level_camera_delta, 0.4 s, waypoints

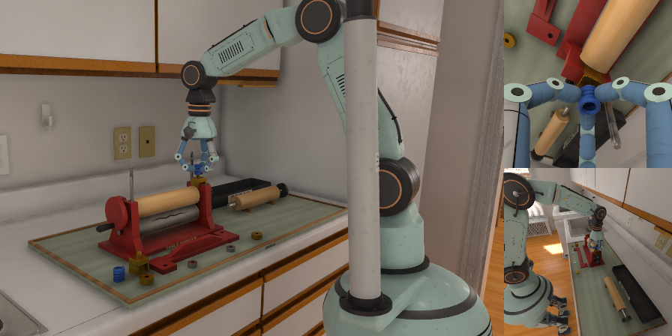R -133 253 1134, 0 100 -1, -76 1 64, 18, tips 0 -17 132, 15 8 132, -15 8 132. Base. Camera 426, 1 21 98, 100 -4 0

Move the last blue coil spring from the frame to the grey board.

R532484500500500500485t500505498i493497496m507497496
